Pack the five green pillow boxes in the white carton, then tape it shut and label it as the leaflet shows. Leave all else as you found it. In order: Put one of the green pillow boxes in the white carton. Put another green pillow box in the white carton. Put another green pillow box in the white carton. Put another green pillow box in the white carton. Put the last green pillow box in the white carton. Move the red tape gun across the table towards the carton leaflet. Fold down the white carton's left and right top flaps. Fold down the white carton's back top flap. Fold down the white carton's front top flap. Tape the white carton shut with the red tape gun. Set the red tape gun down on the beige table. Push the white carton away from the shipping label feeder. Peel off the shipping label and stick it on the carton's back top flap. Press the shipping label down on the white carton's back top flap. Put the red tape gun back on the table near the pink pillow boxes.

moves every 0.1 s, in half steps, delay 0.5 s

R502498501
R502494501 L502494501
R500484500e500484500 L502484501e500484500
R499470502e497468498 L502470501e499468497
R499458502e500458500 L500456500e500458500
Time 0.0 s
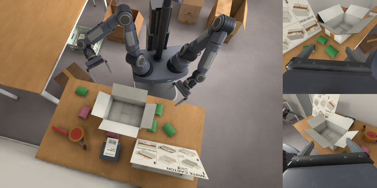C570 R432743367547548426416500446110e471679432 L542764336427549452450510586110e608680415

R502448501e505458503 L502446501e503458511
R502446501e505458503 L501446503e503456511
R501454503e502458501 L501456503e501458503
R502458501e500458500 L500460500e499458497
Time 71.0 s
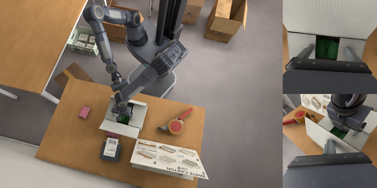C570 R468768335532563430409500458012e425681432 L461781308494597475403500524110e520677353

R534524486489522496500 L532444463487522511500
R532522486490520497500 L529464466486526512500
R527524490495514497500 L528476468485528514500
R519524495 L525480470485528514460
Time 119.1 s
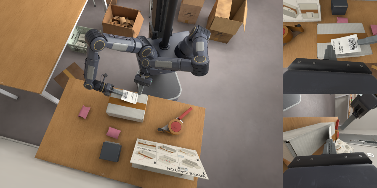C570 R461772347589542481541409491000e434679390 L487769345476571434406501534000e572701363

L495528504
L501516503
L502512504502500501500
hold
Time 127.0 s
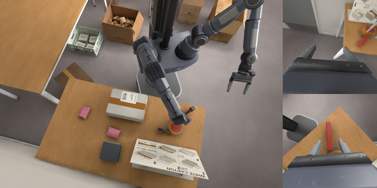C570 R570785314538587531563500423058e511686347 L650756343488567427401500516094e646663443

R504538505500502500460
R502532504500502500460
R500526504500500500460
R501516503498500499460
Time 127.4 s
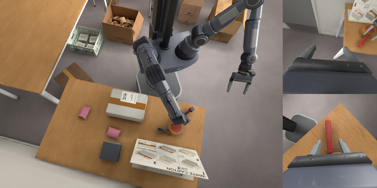C570 R571795315538587531563500422058e513692344 L650756343488567427401500516094e646663443

R499504502498500499463
hold
hold
hold
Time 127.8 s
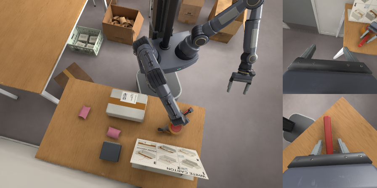C570 R572802316538587531562500422037e514697342 L650756343488567427401500516094e646663443

hold
R499478502
R499454502
R498432499
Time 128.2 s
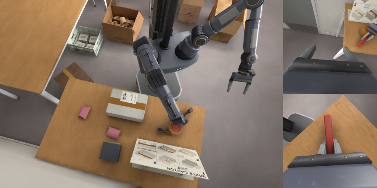C570 R572803316538587530562500422022e514697342 L650756343488567427401500516094e646663443

R497420501
R498416499
R498418499
R497420501
R497422501
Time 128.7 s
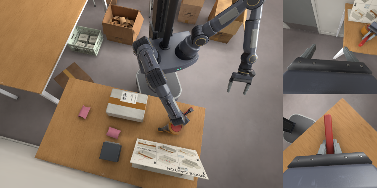C570 R573797316539587531562500422022e513692344 L650756343488567427401500516094e646663443

R499436502
R497452501
R497472501
hold
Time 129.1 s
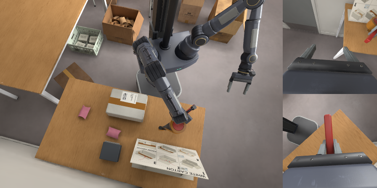C570 R572780316539587531562500422022e511682350 L650756343488567427401500516094e646663443

hold
hold
R497496501496500502500 B501497498
B503488492
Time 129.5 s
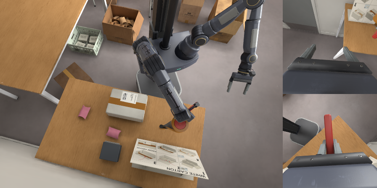C570 R572768316539587531562500422022e509677353 L650756343488567427401500516094e646663443

B507474484
L491496499 B510461476
B513452470
B515444465
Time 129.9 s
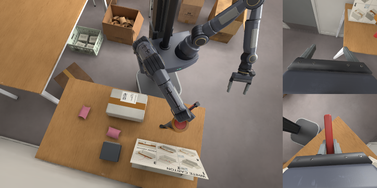C570 R572768316538587531562500422022e509677353 L650756343488567427401500516094e646663442

B515441463
B514441463
B514443464
B513451468
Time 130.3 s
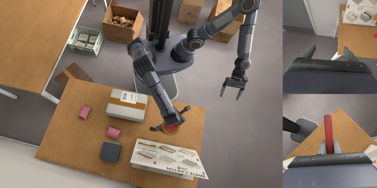C570 R549768307540587528557500418022e489677348 L629756329483567428403500523094e631663428

B511459473
R502498501498500503500 B507472482
B504485491
hold
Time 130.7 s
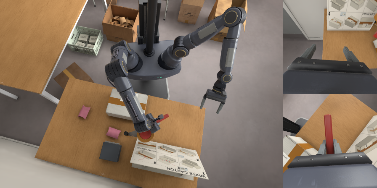C570 R511768296543587523548500412022e456677344 L592755309475567430406500533094e606663408

hold
hold
hold
R492496502499498502500
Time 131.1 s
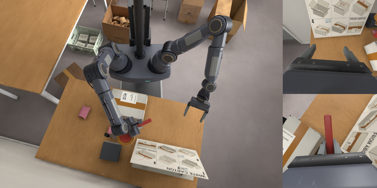C570 R490768292544587521542500409022e439677343 L572755300472567432408500539094e592663398

R470496503499486502500
R443496501497474501500
R415498503499462502500
R394496502499452502500
